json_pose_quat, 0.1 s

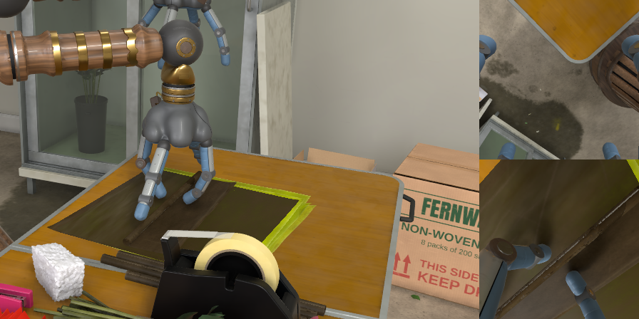R 634 -89 24, 0 0 -100, 100 -4 0, 35, tips 0 -27 179, 146 0 158, 0 27 179, -146 0 158. L 503 274 210, 0 0 -100, 0 -100 0, 195, tips 0 110 179, 110 0 179, 0 -110 179, -110 0 179. Camera 1036 -1176 525, -23 91 -35, 96 27 6
{"right": {"position": [0.634, -0.089, 0.024], "rotation": [0.001, -0.721, -0.693, 0.001], "gripper": 0.035, "thumb": [0.000, -0.027, 0.179], "index": [0.146, 0.000, 0.158], "middle": [0.000, 0.027, 0.179], "ring": [-0.146, 0.000, 0.158]}, "left": {"position": [0.503, 0.274, 0.210], "rotation": [0.001, -1.000, 0.000, 0.001], "gripper": 0.195, "thumb": [0.000, 0.110, 0.179], "index": [0.110, 0.000, 0.179], "middle": [0.000, -0.110, 0.179], "ring": [-0.110, 0.000, 0.179]}}

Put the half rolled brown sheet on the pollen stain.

{"right": {"position": [0.634, -0.089, 0.023], "gripper": 0.030, "thumb": [0.000, -0.021, 0.179], "middle": [0.000, 0.023, 0.179]}, "left": {"rotation": [0.000, -1.000, 0.000, 0.000]}}
